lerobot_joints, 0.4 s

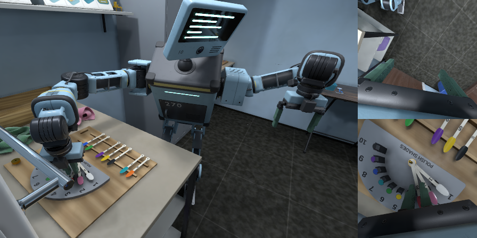R joints 133 35 -100 66 100 -99 7, 616 -309 50, -20 -8 -98, -39 92 1, 13. L joints 35 111 23 112 118 -101 29, 392 436 231, 0 0 -100, 0 100 0, 110. Torso joints 260. Base. Camera 1006 107 548, -86 -12 -50, -17 98 7
{"right_j1.pos": 133.0, "right_j2.pos": 35.2, "right_j3.pos": -100.2, "right_j4.pos": 65.7, "right_j5.pos": 99.6, "right_j6.pos": -99.1, "right_j7.pos": 7.0, "right_grip.pos": 12, "left_j1.pos": 35.1, "left_j2.pos": 110.9, "left_j3.pos": 23.1, "left_j4.pos": 111.9, "left_j5.pos": 118.2, "left_j6.pos": -101.2, "left_j7.pos": 29.2, "left_grip.pos": 100, "t1.pos": 259.9, "forward.pos": 0.0, "left.pos": 0.0, "turn_left.pos": 0.0}

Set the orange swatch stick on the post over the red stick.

{"right_j1.pos": 136.0, "right_j2.pos": 34.9, "right_j3.pos": -99.8, "right_j4.pos": 69.9, "right_j5.pos": 103.2, "right_j6.pos": -100.8, "right_j7.pos": 18.3, "right_grip.pos": 20, "left_j1.pos": 34.9, "left_j2.pos": 110.8, "left_j3.pos": 22.9, "left_j4.pos": 112.1, "left_j5.pos": 118.0, "left_j6.pos": -101.0, "left_j7.pos": 29.3, "left_grip.pos": 100, "t1.pos": 261.9, "forward.pos": 0.0, "left.pos": 0.0, "turn_left.pos": 0.0}
